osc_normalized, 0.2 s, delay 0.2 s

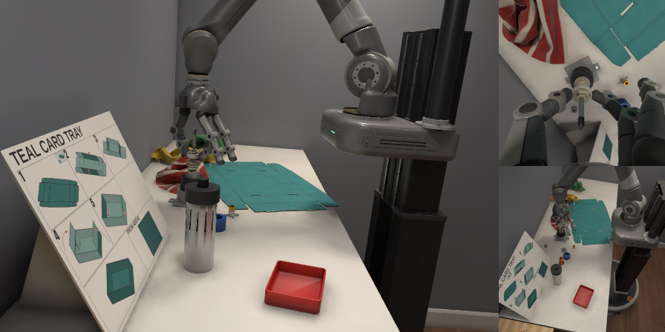R 518 4 148, 1 -1 -100, -84 55 -1, 32, tips 0 -29 176, 30 105 172, 0 27 178, -30 105 171. Camera 456 1182 405, -8 -97 -24, -100 6 8

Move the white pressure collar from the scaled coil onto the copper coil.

[-0.004, 0.027, 0.248, 0.002, 0.003, 0.000, 0.77, 0.000, 0.000, 0.000, 0.000, -0.014, 0.002, 0.000, 0.000, 0.000, 0.000, -0.010, 0.002]
